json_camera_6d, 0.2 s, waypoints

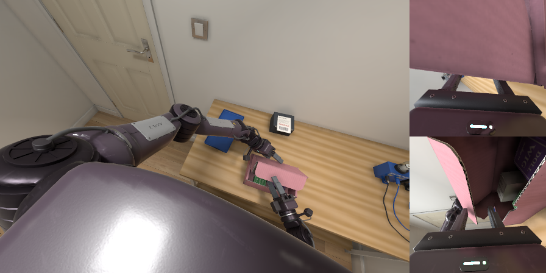R 294 196 669, -23 -81 55, -1 56 83, 47. L 346 111 767, 75 58 32, -32 -11 94, 74. Head 27 58. Camera 814, 0 -53 -85
{"right": {"position": [0.294, 0.196, 0.669], "rotation": [0.974, -0.181, 0.138, -0.013, 0.563, 0.826], "gripper": 0.047}, "left": {"position": [0.346, 0.111, 0.767], "rotation": [-0.579, 0.809, -0.102, -0.318, -0.109, 0.942], "gripper": 0.074}, "head": [0.479, 1.016]}

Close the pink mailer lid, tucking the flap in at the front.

{"right": {"position": [0.294, 0.202, 0.677], "rotation": [0.970, -0.122, 0.212, -0.075, 0.678, 0.731], "gripper": 0.046}, "left": {"position": [0.345, 0.113, 0.767], "rotation": [-0.597, 0.798, -0.085, -0.317, -0.138, 0.938], "gripper": 0.073}, "head": [0.479, 1.016]}
